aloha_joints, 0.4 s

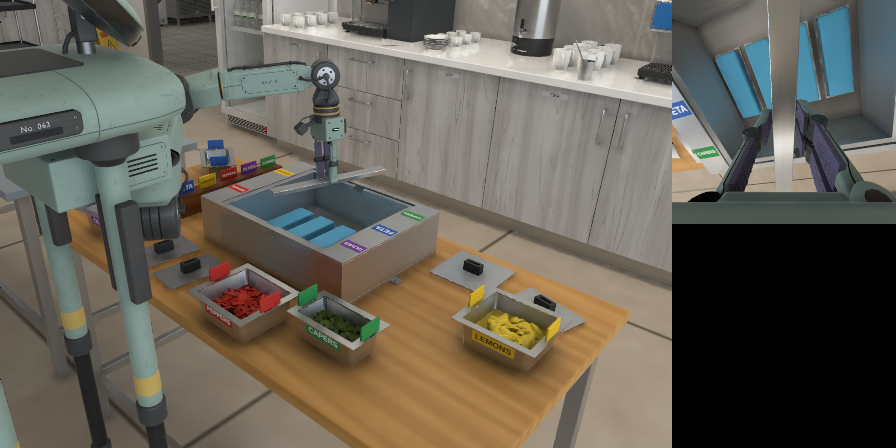R joints -54 109 83 92 -114 -93 -24, 741 24 187, -2 -9 -100, 29 95 -10, 30. Torso joints 603. Base. Camera -293 -947 750, 66 60 -44, 68 -73 2
[-0.943, 1.901, 1.445, 1.612, -1.992, -1.630, -0.424, 0.25, 0.603, 0.000, 0.000, 0.000]

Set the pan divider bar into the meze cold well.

[-1.045, 1.869, 1.405, 1.789, -1.976, -1.585, -0.771, 0.00, 0.603, 0.000, 0.000, 0.000]
